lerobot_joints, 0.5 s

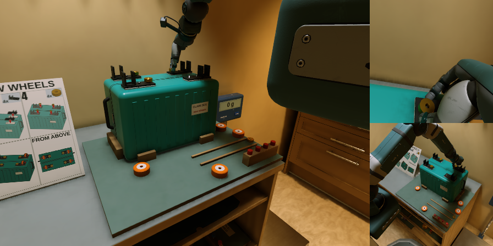R joints 16 52 89 -1 25, 714 -164 266, 16 21 -96, 81 -58 1, 10, tips 10 29 123, 16 63 125, 7 45 63. Torso joints 853. Base. Camera 57 334 399, 69 -60 -41, -65 -76 1
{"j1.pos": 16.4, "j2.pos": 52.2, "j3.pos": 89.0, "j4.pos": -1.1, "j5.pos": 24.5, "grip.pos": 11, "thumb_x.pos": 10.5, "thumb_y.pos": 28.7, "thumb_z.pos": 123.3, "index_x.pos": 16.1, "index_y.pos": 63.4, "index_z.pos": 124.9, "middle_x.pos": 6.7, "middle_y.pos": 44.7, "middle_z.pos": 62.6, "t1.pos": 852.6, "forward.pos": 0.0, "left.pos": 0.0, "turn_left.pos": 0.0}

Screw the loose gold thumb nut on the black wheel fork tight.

{"j1.pos": 16.5, "j2.pos": 52.2, "j3.pos": 89.0, "j4.pos": -1.1, "j5.pos": 24.7, "grip.pos": 18, "thumb_x.pos": 12.4, "thumb_y.pos": 23.4, "thumb_z.pos": 123.4, "index_x.pos": 17.7, "index_y.pos": 68.3, "index_z.pos": 125.1, "middle_x.pos": 6.7, "middle_y.pos": 43.7, "middle_z.pos": 65.6, "t1.pos": 852.6, "forward.pos": 0.0, "left.pos": 0.0, "turn_left.pos": 0.0}
